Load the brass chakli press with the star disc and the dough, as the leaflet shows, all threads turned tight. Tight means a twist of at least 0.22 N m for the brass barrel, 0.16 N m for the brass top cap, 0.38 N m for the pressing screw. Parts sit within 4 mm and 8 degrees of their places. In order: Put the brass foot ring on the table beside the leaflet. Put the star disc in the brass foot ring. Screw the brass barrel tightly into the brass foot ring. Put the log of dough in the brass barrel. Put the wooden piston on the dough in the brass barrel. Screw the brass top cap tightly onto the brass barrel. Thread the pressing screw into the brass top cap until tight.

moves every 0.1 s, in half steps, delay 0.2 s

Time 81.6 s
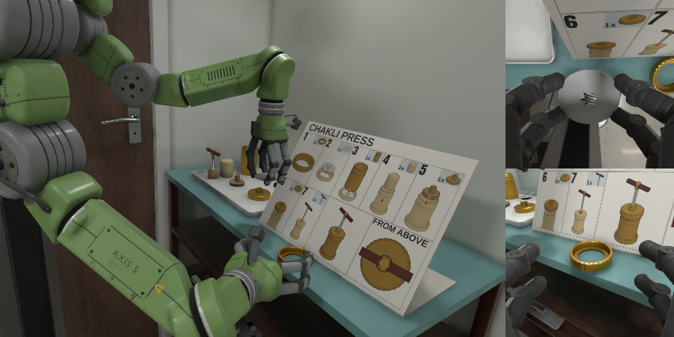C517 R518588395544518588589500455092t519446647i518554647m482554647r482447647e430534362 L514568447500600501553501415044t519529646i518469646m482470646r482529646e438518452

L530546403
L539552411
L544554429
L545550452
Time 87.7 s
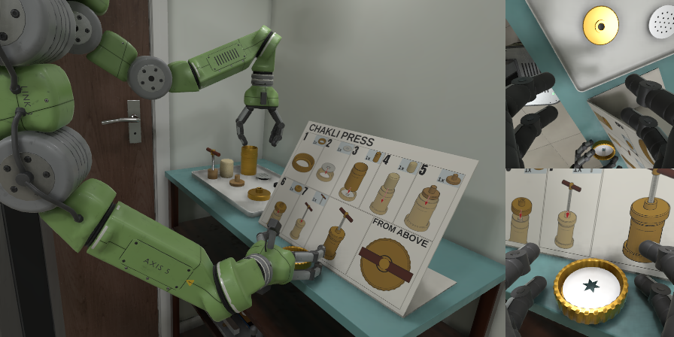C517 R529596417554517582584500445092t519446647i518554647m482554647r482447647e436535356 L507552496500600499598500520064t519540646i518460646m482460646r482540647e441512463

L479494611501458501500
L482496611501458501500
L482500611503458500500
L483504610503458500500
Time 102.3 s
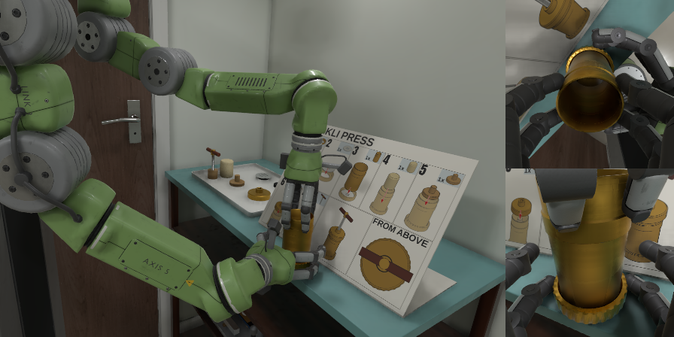C517 R529595416554517582583500445092t519446647i518554647m482542647r482458648e436535356 L529578417500600500470500405048t519532646i518468646m482468646r482532646e457508442

Lt499505500i500495500m500494500r500505500
Lt499507500i500494500m500494500r500506500
Lt499505500
Li500498500
L499498501500492500500r500501500
L499498501500450500500
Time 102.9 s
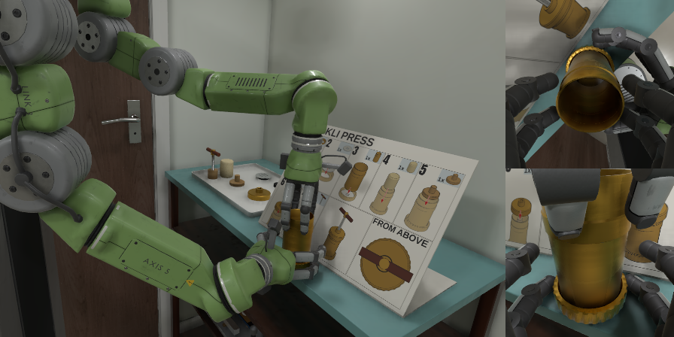C517 R529595416554517582583500445092t519446647i518554647m482542647r482458648e436535356 L529578417499600500470500405060t518538646i518462646m482462646r482538646e457508442

L497496500500406500500
L497496500501384499500e497506500
L497498500501378499500
L499498499499378499500
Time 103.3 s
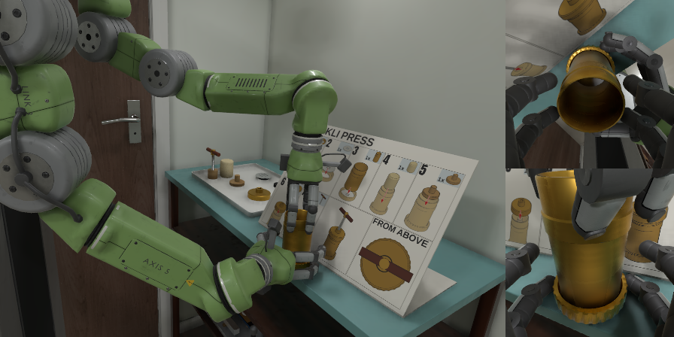C517 R529595416554517582583500445092t519446647i518554647m482542647r482458648e436535356 L529577417499600500514500401060t518538646i518462646m482462646r482538646e457510442

L500498500499378499500
L499498501500378500500
L499500501500378500500
L497500500500378500500
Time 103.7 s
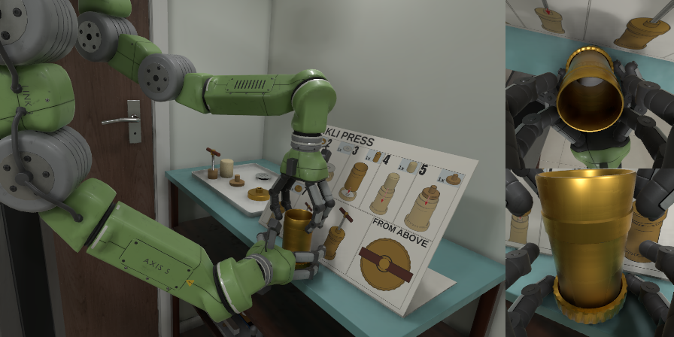C517 R529595416554517582583500445092t519446647i518554647m482542647r482458648e436535356 L529577417500600500586500449060t518538646i518462646m482462646r482538646e456512442

L497500500500378500500
L497498500500378500500
L497498500500378500500
L497498500500378500500
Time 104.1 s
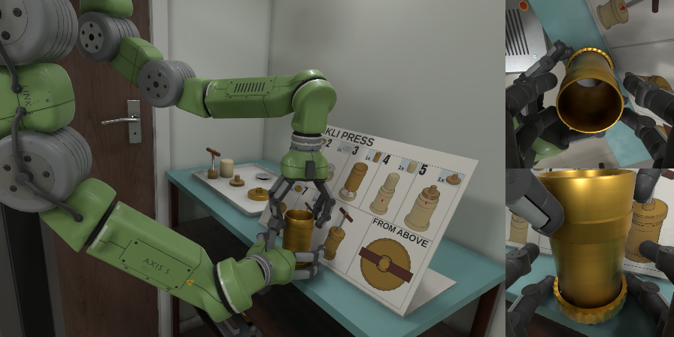C517 R529595416554517582583500445092t519446647i518554647m482542647r482458648e436535356 L529578417500600500594500534060t518538646i518462646m482462646r482538646e456516442

L499500501500378500500
L499500501500378500500
L497500500500378500500
L499498499500378500500
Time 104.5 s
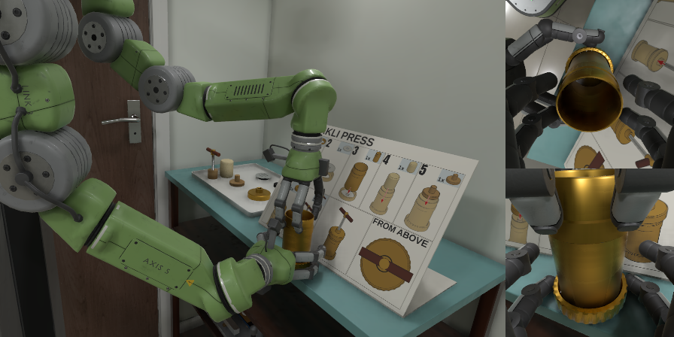C517 R529595416554517582583500445092t519446647i518554647m482542647r482458648e436535356 L529577417500600500533500594060t518538646i518462646m482462646r482538646e456518442

L497498500500378500500
L499498501499376499500
L499498501499378499500
L499500501500378500500e503504500
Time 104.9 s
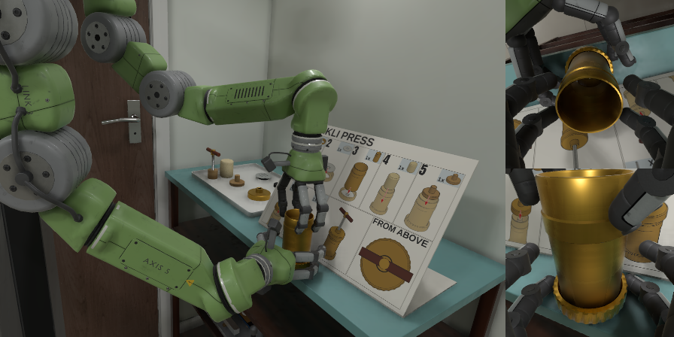C517 R529595416554517582583500445092t519446647i518554647m482542647r482458648e436535356 L529577417500600501447500585060t518538646i518462646m482462646r482538646e456521442

L499498501500386500500
L497498500500428500500
L497498500500472500500
hold
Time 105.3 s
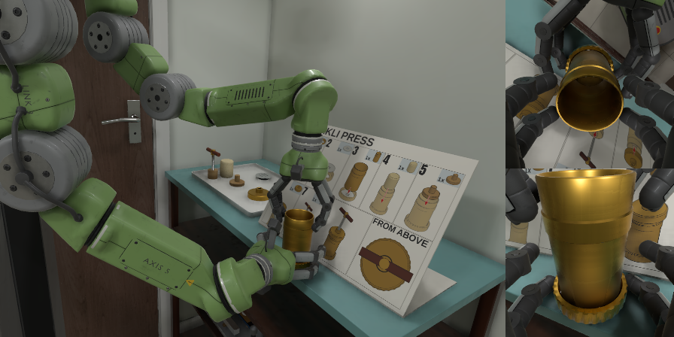C517 R529595416554517582583500445092t519446647i518554647m482542647r482458648e436535356 L529577417500600500402500518060t518538646i518462646m482462646r482538646e457522442

hold
Lt500497501i500503501m500503501r500497501
Lt500495501i500505501m500505501r500495501
Lr500495500
Lt500495500i500505500m500505500r500495500
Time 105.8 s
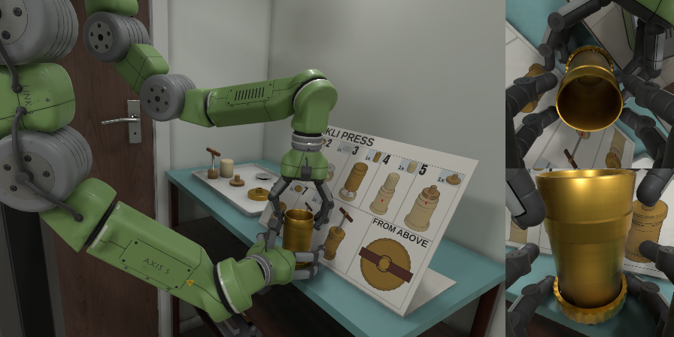C517 R529595416554517582583500445092t519446647i518554647m482542647r482458648e436535356 L529577417500600500401500513057t518537647i518463647m482463647r482537647e457522442

Lt500494500i500505500m500505500r500495500
Lt500494500i500506500m500506500r500495500
Lt500499500i500501500m500501500r500499500
Lt500486496i500519495m500519495r500481495
Lt500473490i500537485m500537485r500464486
Lt500464484i500548475m500548475r500453476
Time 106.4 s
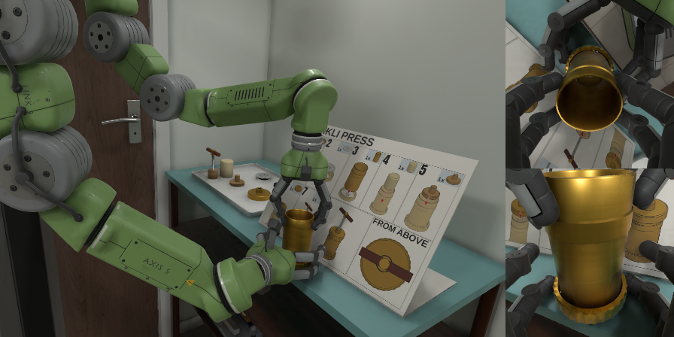C517 R529595416554517582584500445092t519446647i518554647m482542647r482458648e436535356 L529577417500600500401500514047t518531647i518468647m482468647r482530647e457522442

L497498500500508500500m500547476
L497498500499548499500i500547476r500455477
L499498499499594499500t499467486
L499498499500616500500i500547477
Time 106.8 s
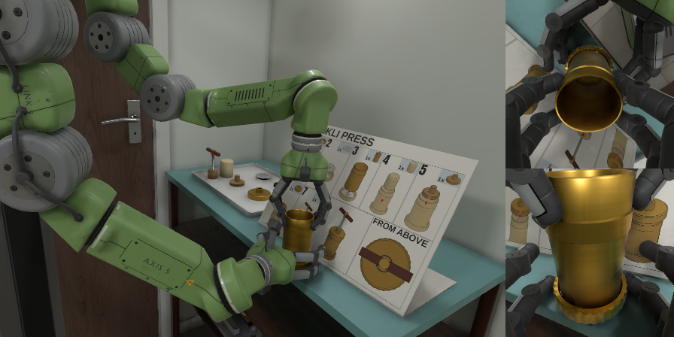C517 R529595416554517582583500445092t519446647i518554647m482542647r482458648e436535356 L529578417500600500404500527043t519529646i518470646m482470646r482528646e456521442

L497498500500622500500
L497498500500622500500
Re503502500 L497498500500624500500e500484500
L497498500500622500500
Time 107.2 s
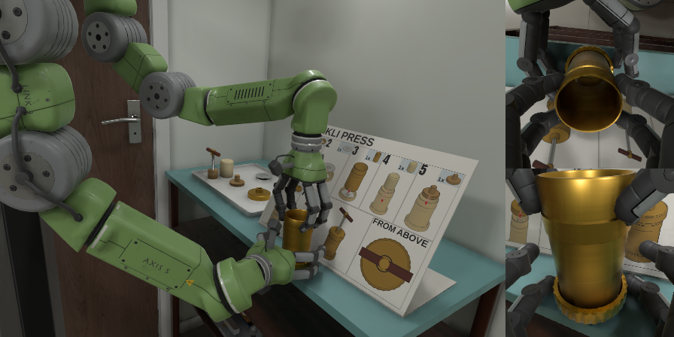C517 R529595416554517582583500445092t519446647i518554647m482542647r482458648e436535356 L529578417500600500458500591043t519529646i518470646m482470646r482528646e456520442

L497498500500622500500
L497498500500622500500
L497498500500622500500
L497498500500622500500
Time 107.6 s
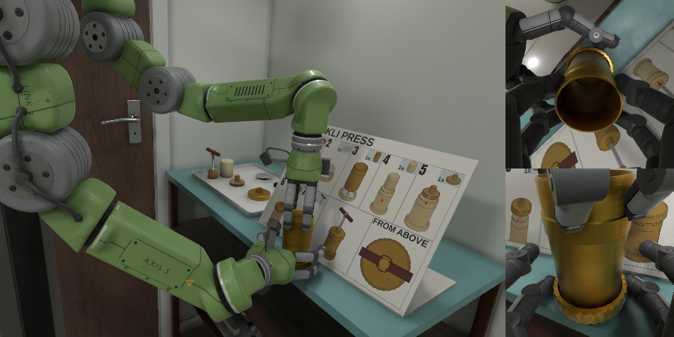C517 R529595416554517582583500445092t519446647i518554647m482542647r482458648e436535356 L529578417500600500544500590043t519529646i518470646m482470646r482528646e456517442

L497498500500622500500
L497498500500622500500
L496498502500622500500
Re503502500 L496498502500624500500e500482500
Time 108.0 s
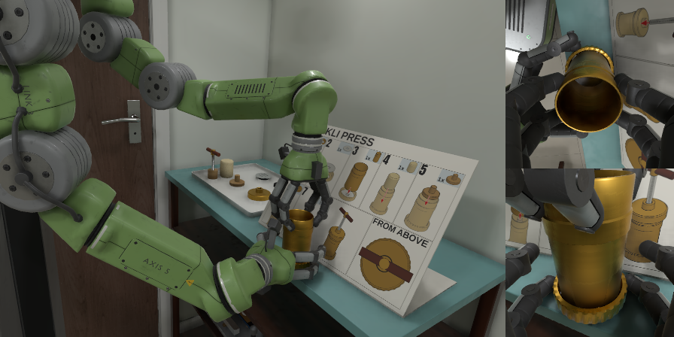C517 R529595416554517582583500445092t519446647i518554647m482542647r482458648e436535356 L529578417500600500597500522043t519529646i518470646m482470646r482528646e456515442

L496498502500622500500
L497498503500622500500
L497498503500622500500
L499498501500622500500
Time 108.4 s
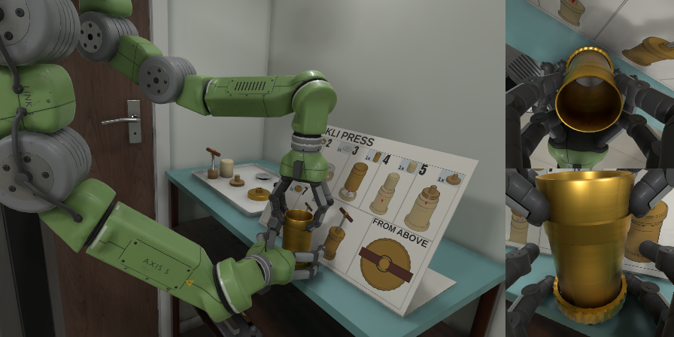C517 R529595416554517582583500445092t519446647i518554647m482542647r482458648e436535356 L529578417500600500579500438043t519529646i518470646m482470646r482528646e456512442

L499498501500620500500
L499498501500622500500
L499498501500614500500
L499498501500574500500
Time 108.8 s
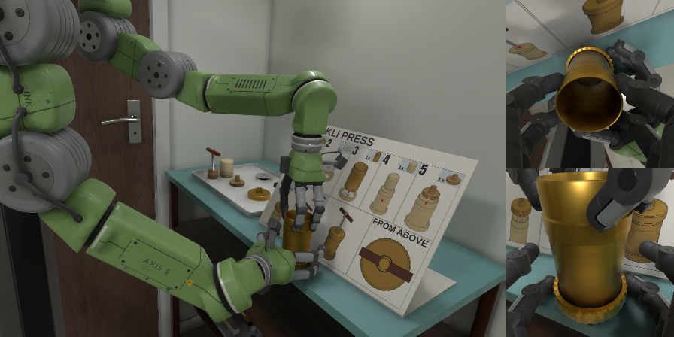C517 R529595416554517582583500445092t519446647i518554647m482542647r482458648e436535356 L529578417500600500502500400043t519529646i518470646m482470646r482528646e457509442

hold
Li501547477m501546477r501456478
Li501547476m501546477r501456478
Li501547476m501546477r501456478
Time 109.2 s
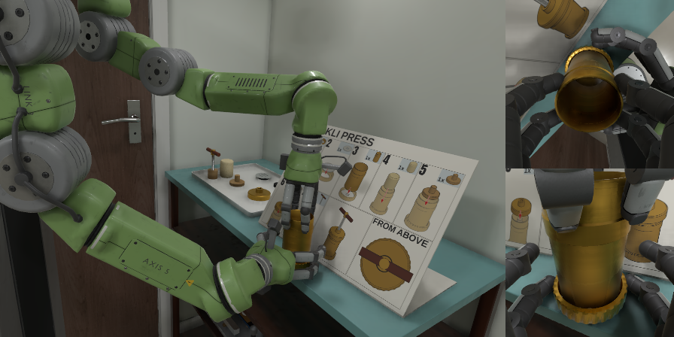C517 R529595416554517582583500445092t519446647i518554647m482542647r482458648e436535356 L529578417499600500470500405043t519529646i518470646m482470646r482528646e457508442

Li501547477m501546477r501456478
Lt499483495i501526492m501526492r501475492
Lt500501500i500501500m500501500r500499500
Li500499500m500499500r500501500
Lt500501500i500499500m500499500r500501500
Lt500501500i500499500m500499500r500501500
Lt500501500i500498500m500498500r500501500
Lt500506500i500494500m500494500r500507500
Lt499506500i500494500m500493500r500508500
Li500496500m500496500r500506500
Lt499501500i500499500m500499500r500502500
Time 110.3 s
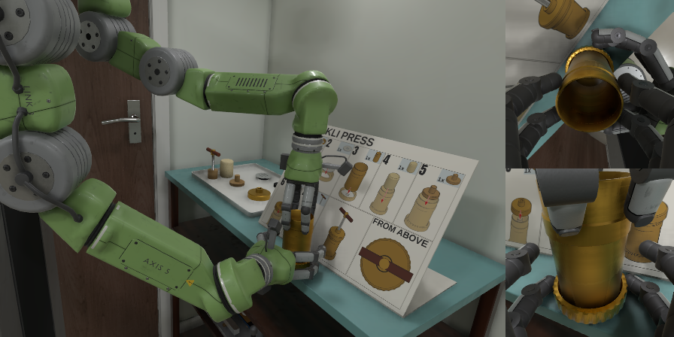C517 R529595416554517582584500445092t519446647i518554647m482542647r482458648e436535356 L529578417499600500470500405055t519535646i518464646m482464646r482535646e457508442

L496498502500474500500
L497498500500428500500r500499500
L497500500501392499500
L497500500501380499500e499510501
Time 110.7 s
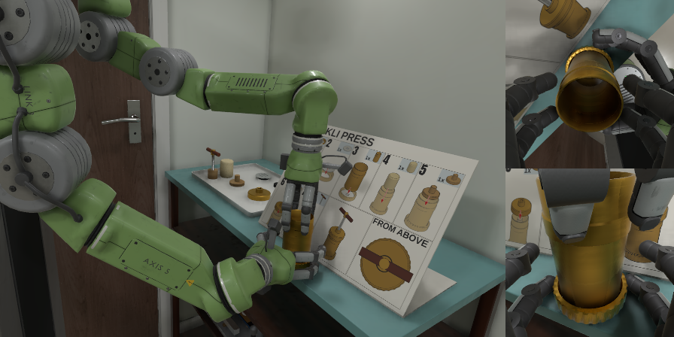C517 R529595416554517582583500445092t519446647i518554647m482542647r482458648e436535356 L529578417499600500483500401060t518538646i518462646m482461646r482539646e457509442

L497498500500378500500
L499498501499378499500
L499500501500376500500
L497500500500376500500
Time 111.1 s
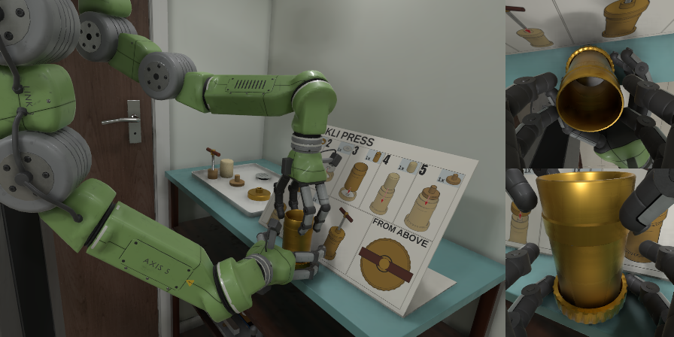C517 R529595416554517582583500445092t519446647i518554647m482542647r482458648e436535356 L529578417500600500564500423060t518538646i518462646m482462646r482538646e456512442

L497498500500378500500
L497498500500380500500
L499500501500378500500
L499500501500378500500
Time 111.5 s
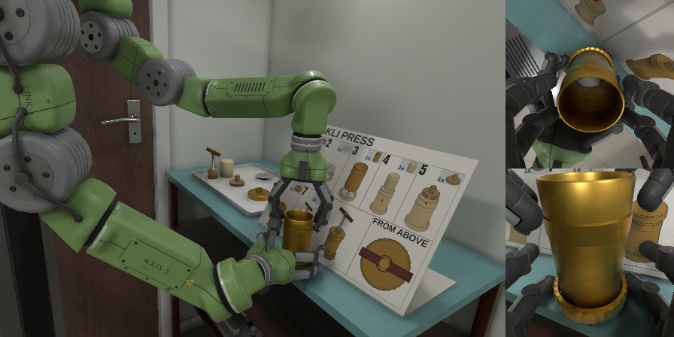C517 R529595416554517582583500445092t519446647i518554647m482542647r482458648e436535356 L529578417500600500600500502060t518538646i518462646m482462646r482538646e456515442

L499500501500378500500
L497498500500378500500
L497498500500378500500
L497498500500378500500
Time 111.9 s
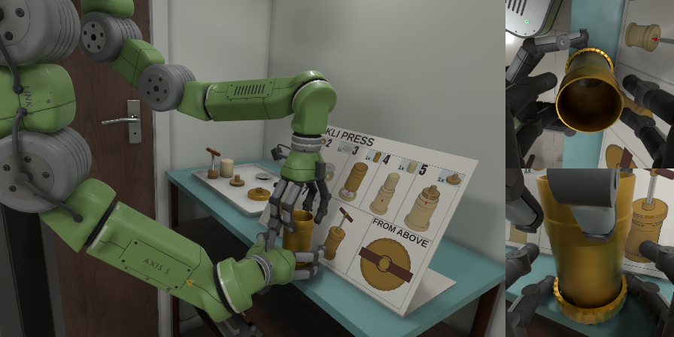C517 R529595416554517582583500445092t519446647i518554647m482542647r482458648e436535356 L529578417500600500562500579060t518538646i518462646m482462646r482538646e456517442

L500498500500378500500e503504500
L497500500500378500500
L497500500500378500500
L497498500500378500500
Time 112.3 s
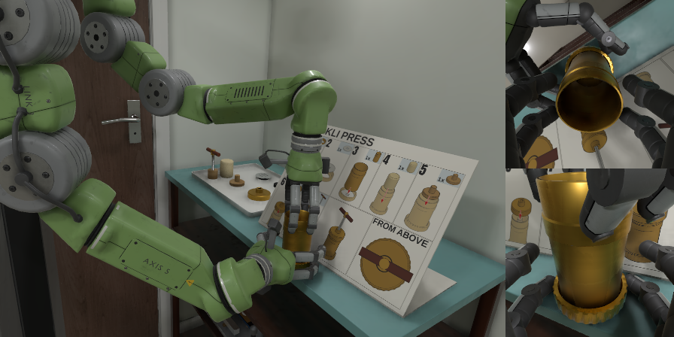C517 R529595416554517582583500445092t519446647i518554647m482542647r482458648e436535356 L529578417500600500478500597060t518538646i518462646m482462646r482538646e456519442

L499498501499378499500
L499500501500378500500
L499498501500406500500
L497498500500452500500
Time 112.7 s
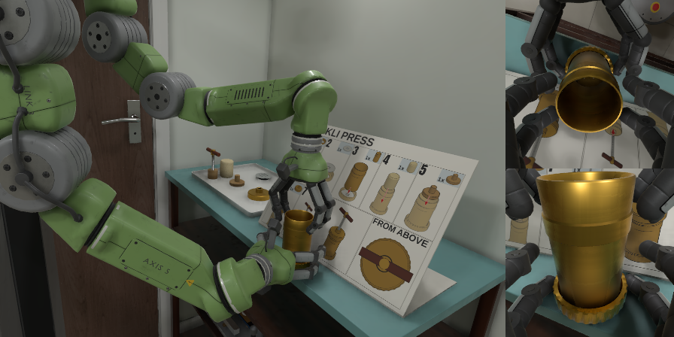C517 R529595416554517582583500445092t519446647i518554647m482542647r482458648e436535356 L529578417500600500410500544060t518538646i518462646m482462647r482538646e457521442

hold
hold
hold
Lt500495500i500505500m500505500r500495500
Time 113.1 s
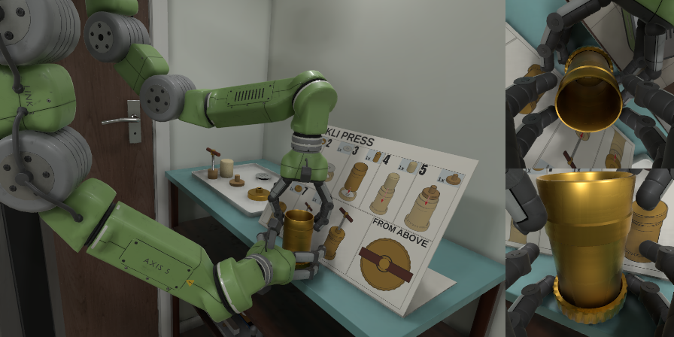C517 R529595416554517582583500445092t519446647i518554647m482542647r482458648e436535356 L529578417500600500401500513060t518538646i518462646m482462646r482538646e457522442

hold
Lt500495500i500505500m500505500r500495500
Lt500495500i500505500m500505500r500495500
Lt500495500i500505500m500505500r500495500
Lt500495500i500499500m500501500r500495500
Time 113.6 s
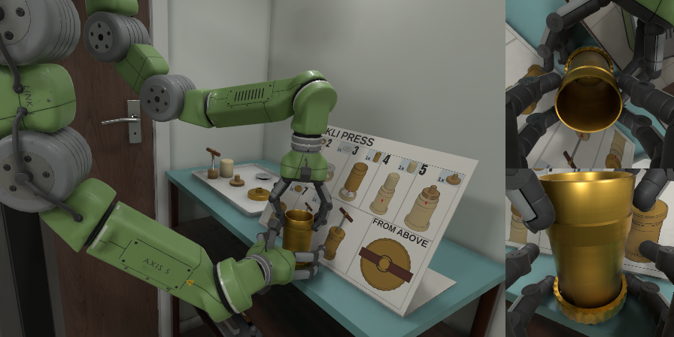C517 R529595416554517582583500445092t519446647i518554647m482542647r482458648e436535356 L529578417500600500401500514050t518533646i518466647m482466647r482533646e457522442

Lt500494499i500509499m500509499r500492499
Lt500482494i500528491m500528491r500474491
Lt500470488i500545480m500544480r500459481
Lt500467485i500547476m500547476r500455477
L500498500500526500500i500546477m500546477
L497496500499572499500t499468486
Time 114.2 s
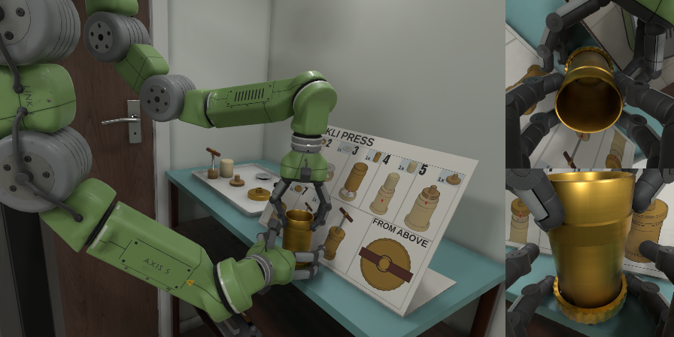C517 R529595416554517582584500445092t519446647i518554647m482542647r482458648e436535356 L529578417500600500401500514042t519528646i518470646m482470646r482528646e457522442

L497496500499608499500
L499496499500622500500
L499498499500622500500
Re503502500 L499498499500622500500e500484500
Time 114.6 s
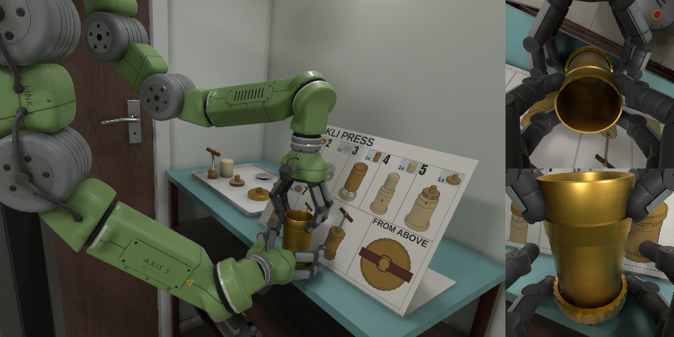C517 R529595416554517582583500445092t519446647i518554647m482542647r482458648e436535356 L529578417500600500431500572042t519528646i518470646m482470646r482528646e456521442

L497496500500622500500
L497496500499622499500
L497498500499622499500
L497498500500622500500
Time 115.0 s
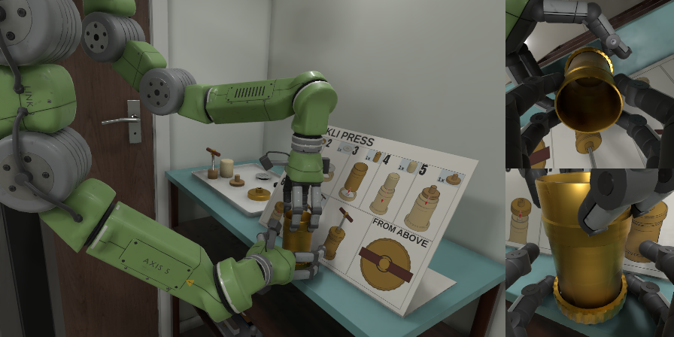C517 R529595416554517582583500445092t519446647i518554647m482542647r482458648e436535356 L529578417500600500513500599042t519528646i518470646m482470646r482528646e456518442

L497496500500622500500
L497496500500622500500
L497498500500622500500
L497498500500622500500
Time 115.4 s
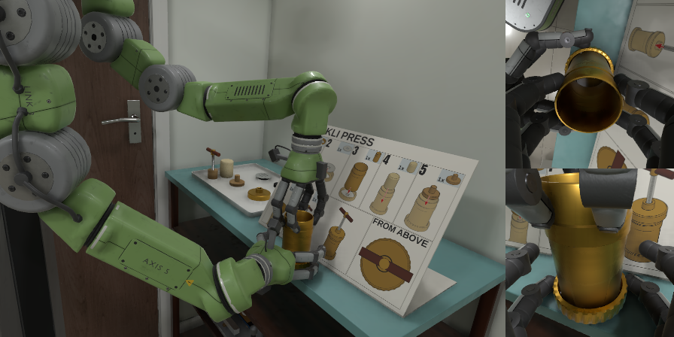C517 R529595416554517582583500445092t519446647i518554647m482542647r482458648e436535356 L529578417500600500585500553042t519528646i518470646m482470646r482528646e456516442

Re503502500 L497496500500622500500e503480500
L497496500500622500500
L497498500500622500500
L496498502500622500500
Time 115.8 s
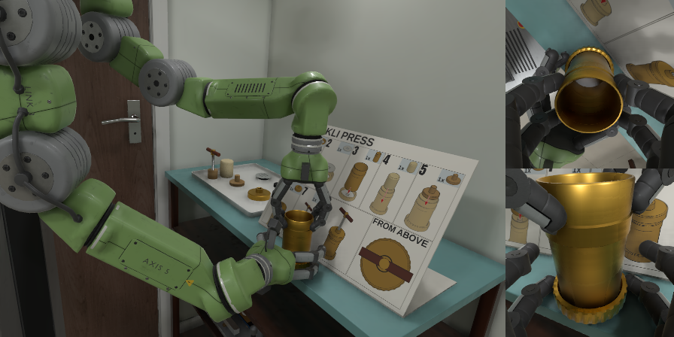C517 R529595416554517582583500445092t519446647i518554647m482542647r482458648e436535356 L529578417500600500595500468042t519528646i518470646m482470646r482528646e456513442

L496496502500622500500
L499496501500622500500
L499498501500622500500
L499496501500622500500
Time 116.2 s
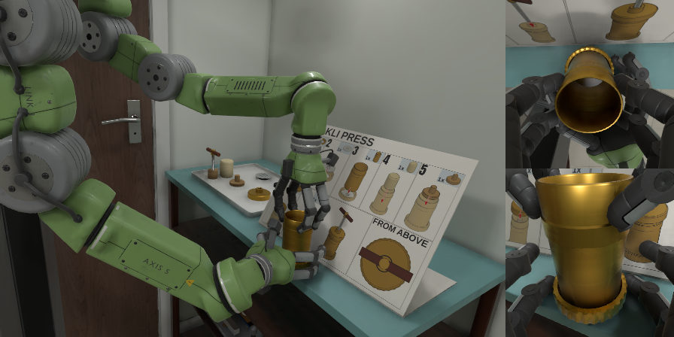C517 R529595416554517582583500445092t519446647i518554647m482542647r482458648e436535356 L529578417500600500534500406042t519528646i518470646m482470646r482528646e456510442

L499496501500596500500
L499496501500548500500
hold
hold
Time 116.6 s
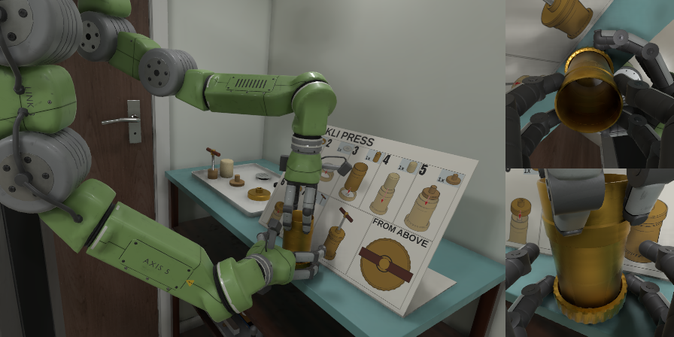C517 R529595416554517582583500445092t519446647i518554647m482542647r482458648e436535356 L529578417500600500470500405042t519528646i518470646m482470646r482528646e457509442

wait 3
L497494500
hold
hold
Lt499476491i501536486m501536486r501465486
Lt500491498i500513497m500513497r500487497
Lt500501500i500500501m500500501r500500501
Lt500501500i500499500m500499500r500501500
Lt500501500i500499500m500499500r500501500
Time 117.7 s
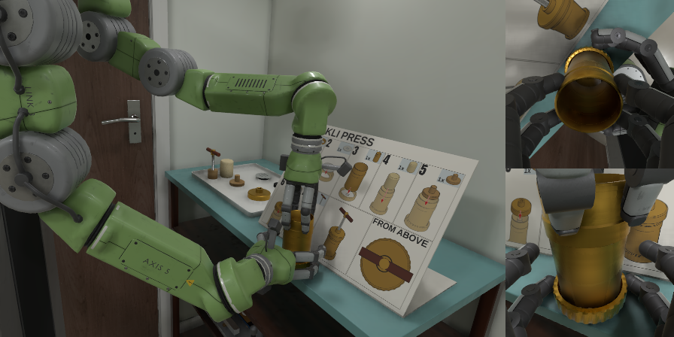C517 R529595416554517582583500445092t519446647i518554647m482542647r482458648e436535356 L529578417500600500470500405044t519529646i518469646m482469646r482529646e456508442

Lt500501499i500499499m500499499r500501499
Lt500505500i500495500m500495500r500505500
Lt499508501i500494500m500494500r500507500
Lt499506501i500496500
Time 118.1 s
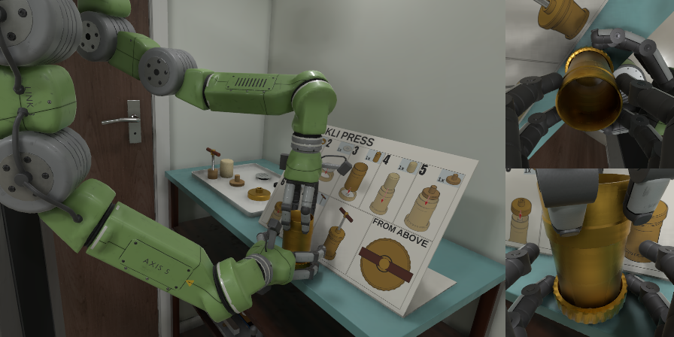C517 R529595416554517582583500445092t519446647i518554647m482542647r482458648e436535356 L529578417500600500470500405049t519531646i518467646m482467646r482532646e457508442

Lm500498500r500503500
L497500503500492500500
L499498501500452500500
L497498500500406500500
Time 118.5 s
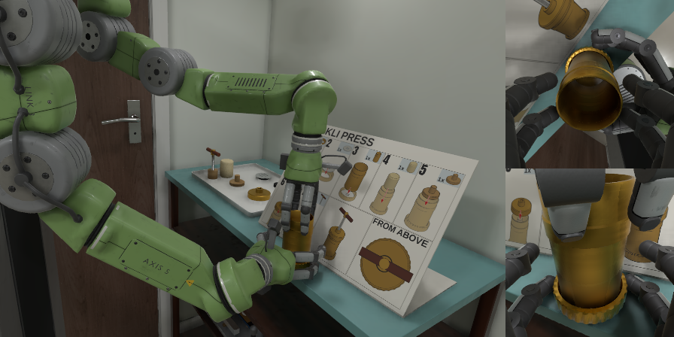C517 R529595416554517582583500445092t519446647i518554647m482542647r482458648e436535356 L529578417500600500470500405060t518538647i518462646m482462647r482538647e457508442

L497498500500382500500
L497500500500378500500
L499500501500378500500e501508499
L497498500500378500500
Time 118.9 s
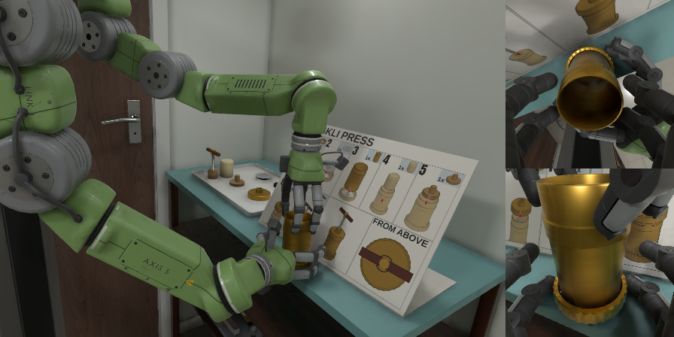C517 R529595416554517582583500445092t519446647i518554647m482542647r482458648e436535356 L529578417500600500536500407060t518538647i518462646m482462647r482538647e456511442

L497498500500380500500
L497500500500378500500
L499500501500378500500
L500498500500378500500
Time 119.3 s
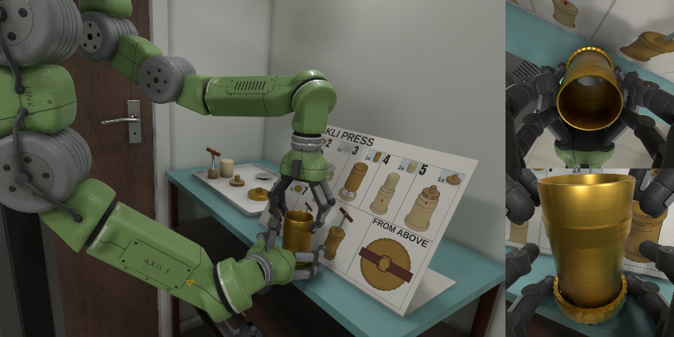C517 R529595416554517582583500445092t519446647i518554647m482542647r482458648e436535356 L529578417500600500595500469060t518538647i518462646m482462647r482538647e456514442

L500498500500378500500
L497498500500378500500
L497498500500378500500
L497498500500378500500
